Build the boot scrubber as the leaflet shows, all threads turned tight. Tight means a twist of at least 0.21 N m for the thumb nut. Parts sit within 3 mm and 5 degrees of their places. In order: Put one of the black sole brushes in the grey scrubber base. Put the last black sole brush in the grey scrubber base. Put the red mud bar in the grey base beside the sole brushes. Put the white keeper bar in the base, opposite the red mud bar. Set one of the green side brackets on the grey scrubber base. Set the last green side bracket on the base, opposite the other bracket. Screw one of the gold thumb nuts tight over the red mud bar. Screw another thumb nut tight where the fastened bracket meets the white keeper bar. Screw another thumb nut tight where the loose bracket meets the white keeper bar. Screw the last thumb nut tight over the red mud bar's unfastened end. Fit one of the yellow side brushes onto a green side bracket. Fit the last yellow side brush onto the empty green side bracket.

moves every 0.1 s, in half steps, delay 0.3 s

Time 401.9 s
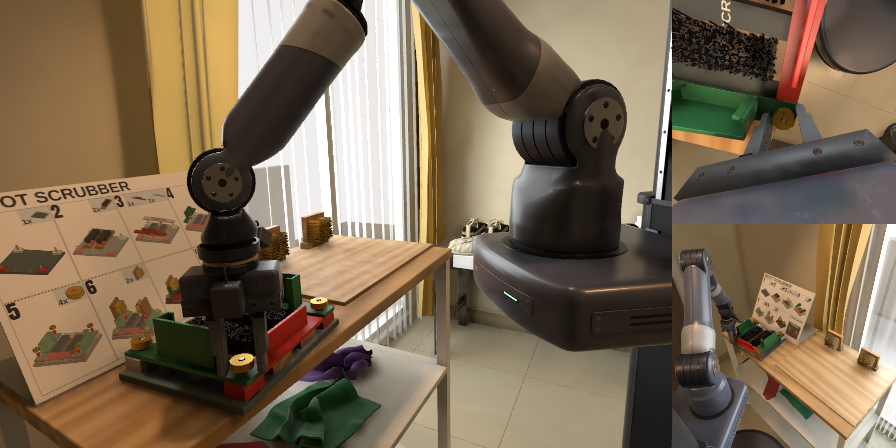C511 R467567369501600501599499516036e514440382

R500498500500396502500
R500498502500434502500
R502498502500476500500
hold
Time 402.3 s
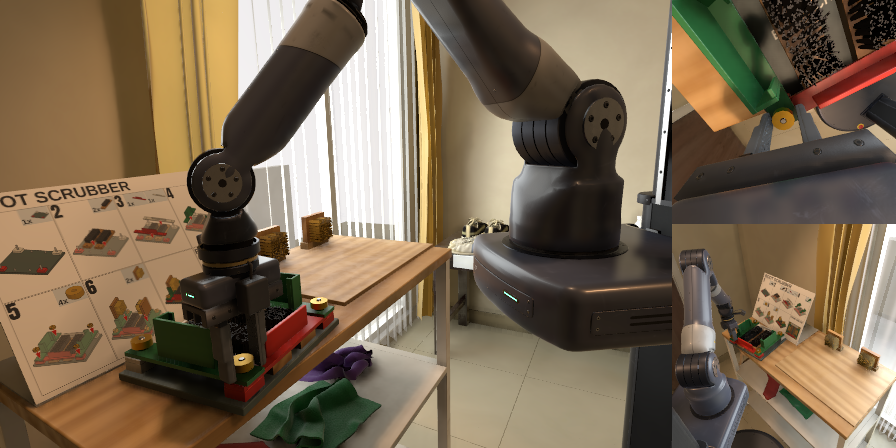C511 R467567369501600501555499583036e514440382

R502500500500500500464
hold
hold
R502498502
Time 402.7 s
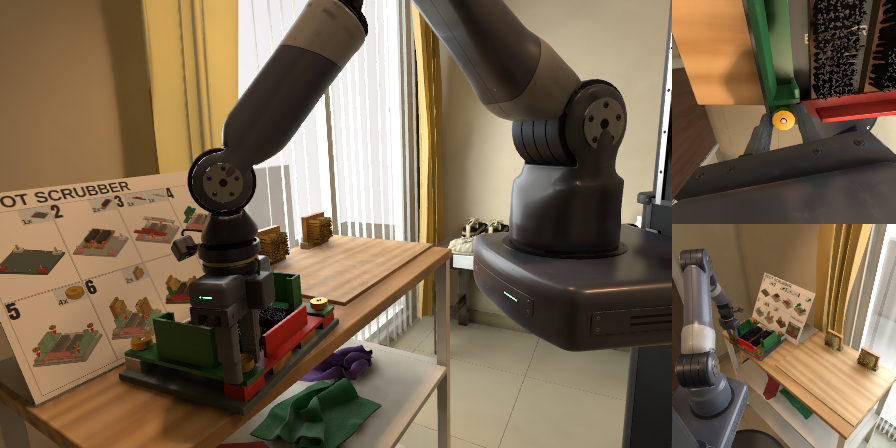C511 R467568369501600501528499596036e514440382

hold
hold
hold
hold
R502498502500508500500
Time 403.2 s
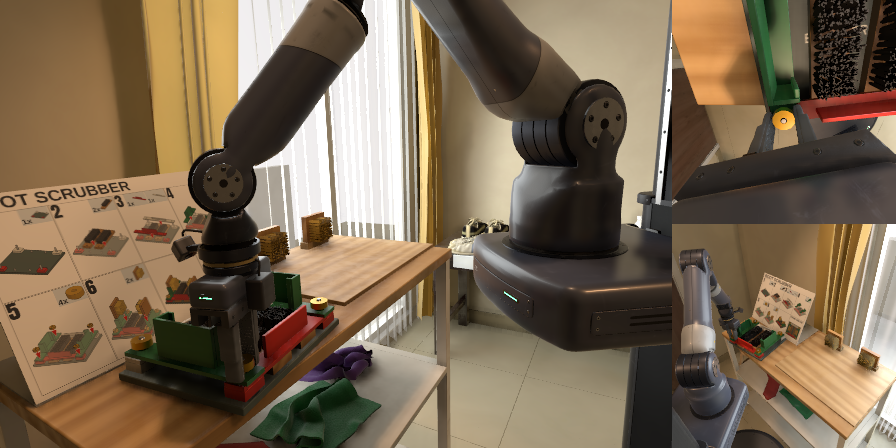C511 R467568369501600501528499596028e514440382

R502498502500546500500
R502498502500588500500
R502498502500608500500
R502498502500612500500
R502498502498612500500
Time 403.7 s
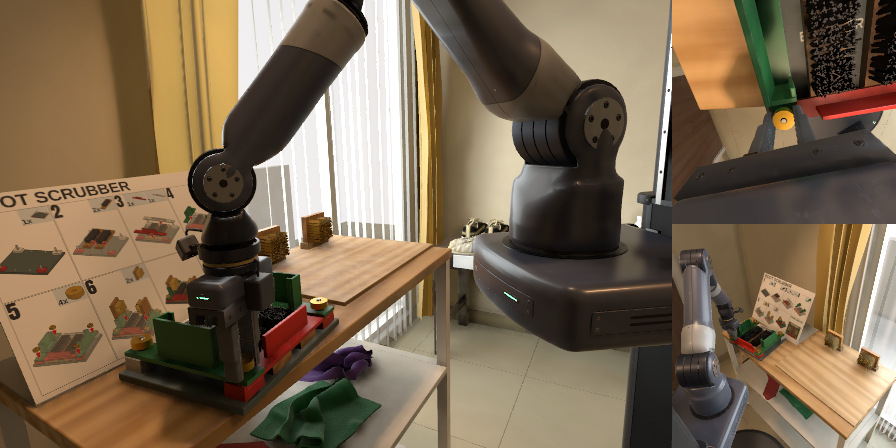C511 R467568369501600501542499591027e514440382

R502498502498610500500
R502498502500610500500
R502498502500612500500
R504498503500610500500
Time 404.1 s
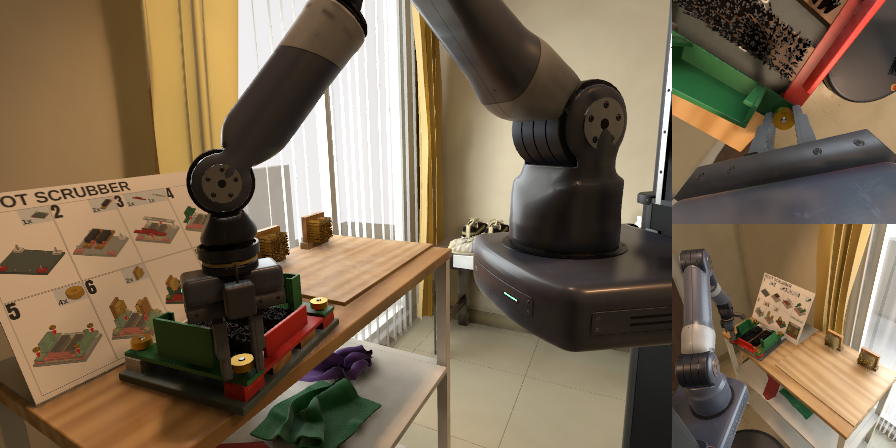C511 R467568368501600500598499522027e514440382

R504498503498612500500
R504498503498612500500
R504498503498610500500
R502498500498612500500
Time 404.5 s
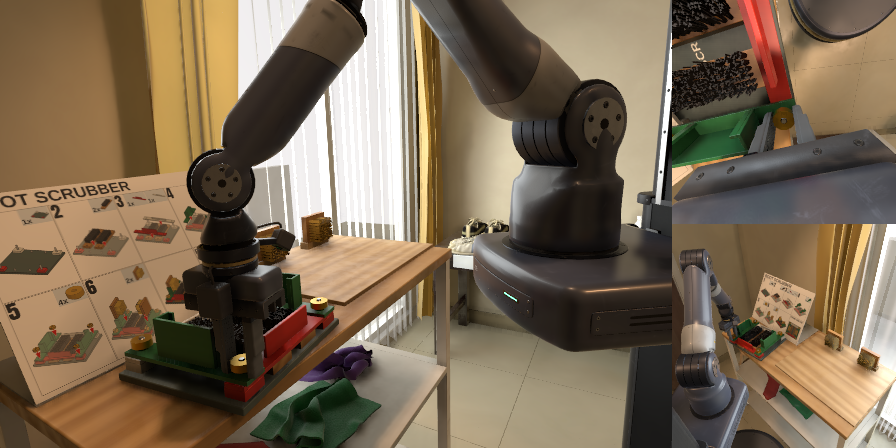C511 R467568368501600500582500442027e514440382

R502500500498614500500
R502500500498614500500
R502500500498614500500
R502500502498612500500
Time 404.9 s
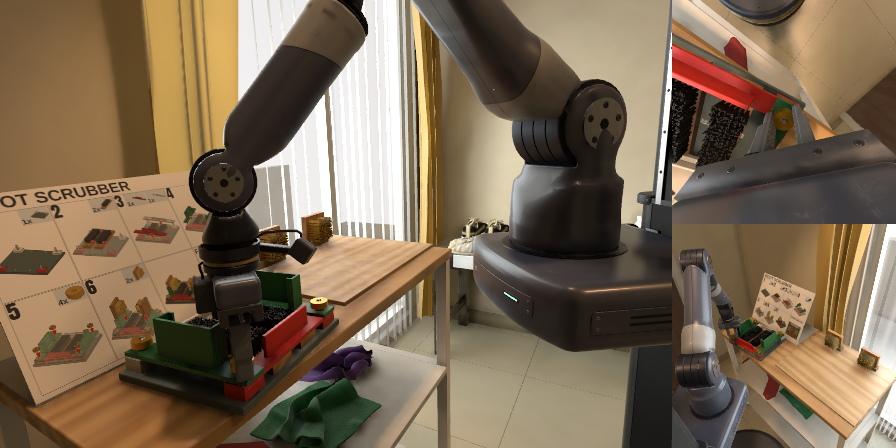C511 R467568369500600500523500403026e514440382

R502500502498612500500
R502500502498610502500
R502500502498614502500
R502500502498614502500
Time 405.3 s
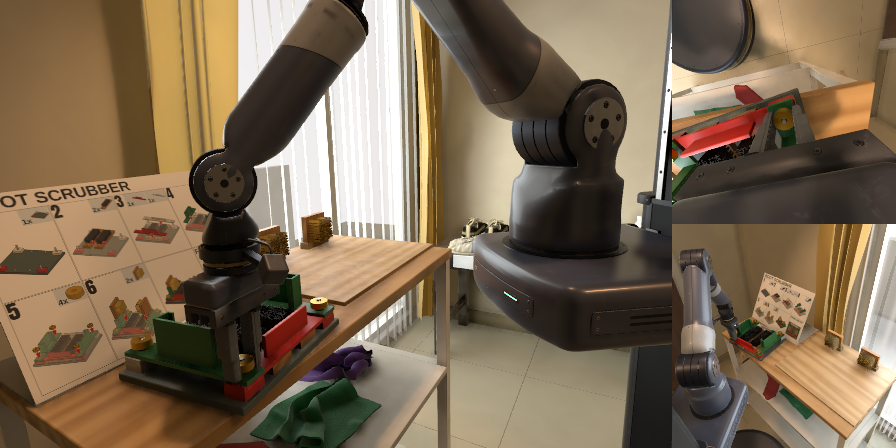C511 R467568369500600501442501418026e514440382

R502500502498612502500
R502500502498610502500
R502500502498610502500
R502500502500614502500
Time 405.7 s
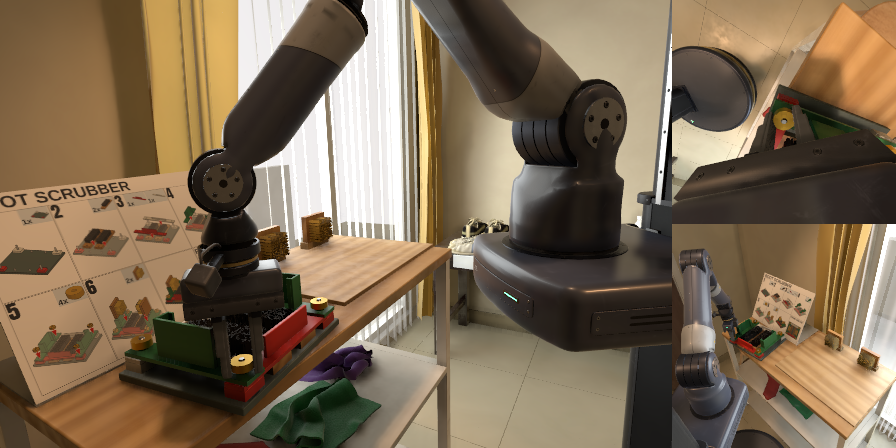C511 R467568368500600501400500498026e514440382

R502500502500606502510
R502500502500568502500
R502500502500528502500
hold
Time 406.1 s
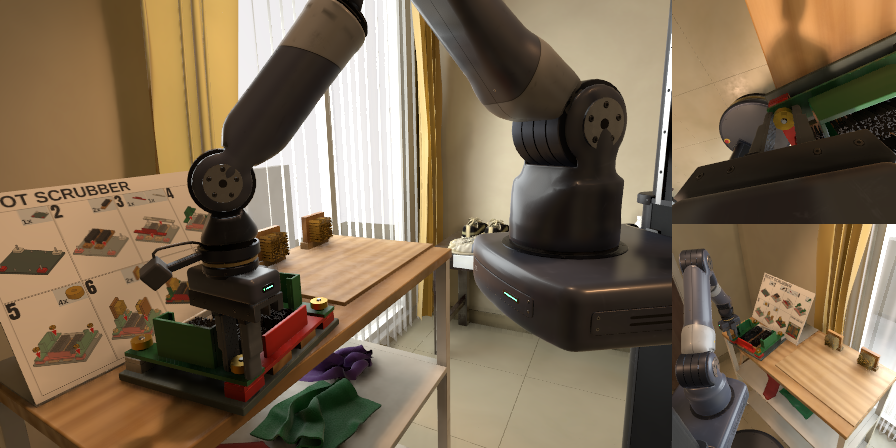C511 R467568369500600501431500572026e514440382

hold
hold
hold
R500500500500452500500
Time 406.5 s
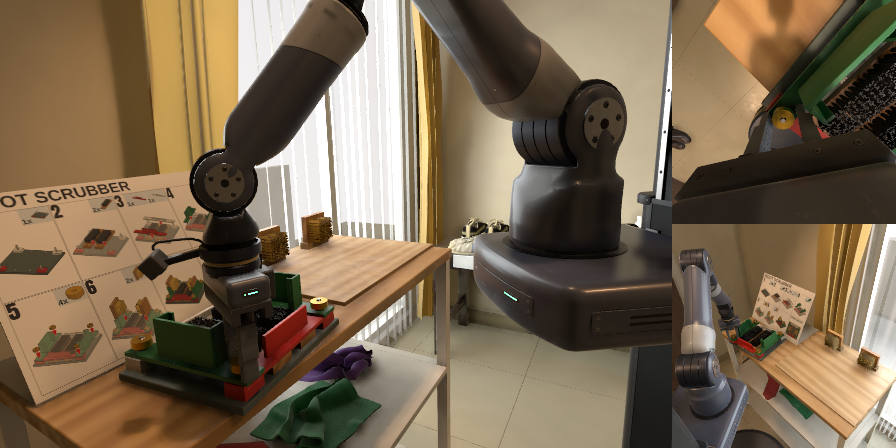C511 R467568369500600501448499585036e514440382

R500500500500406500500
R502500500500388500500
R504500503502388500500
R502500502502388502500
R502500502500388500500
